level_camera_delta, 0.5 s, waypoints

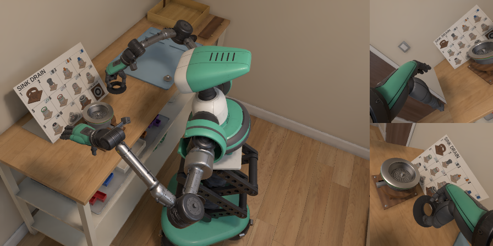R -226 1047 1217, 2 100 1, -99 2 -15, 28, tips 15 14 124, 14 70 125, 7 45 63, -10 42 56, -22 42 51. L -282 965 791, -29 94 18, 81 34 -48, 96, tips 15 12 123, 21 -106 124, 4 -106 125, -13 -107 122, -28 -104 102. Base. Camera 1235, 7 72 69, 100 -10 0

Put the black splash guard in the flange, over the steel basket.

R452497391500480501485t499513499i502487497r500501500l500500500 L500500500 B500500500
